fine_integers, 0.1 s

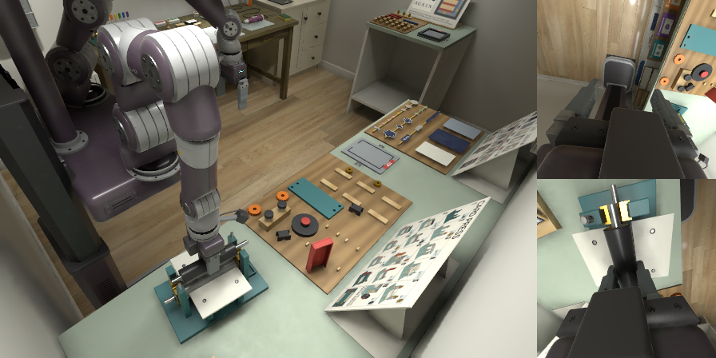R 54 -378 981, 0 0 -100, 16 99 0, 36. L 411 -43 1148, 0 0 -100, 0 -100 0, 94. Base. Camera -171 -767 1679, 53 49 -69, 71 -70 5
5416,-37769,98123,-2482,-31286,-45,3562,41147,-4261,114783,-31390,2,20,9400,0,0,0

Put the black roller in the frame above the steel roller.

5232,-37661,98355,-2584,-31289,35,0,41118,-4227,114793,-31390,0,33,9400,-1,-2,0
